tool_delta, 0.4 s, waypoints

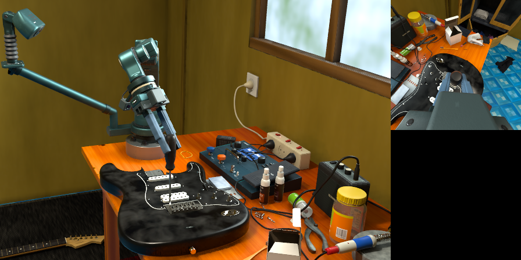R -44 434 1086, 46 78 -43, -69 0 -72, 23. Camera 1359, 1 34 94, 100 -3 0

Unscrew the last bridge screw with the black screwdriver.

R504501497466499541477
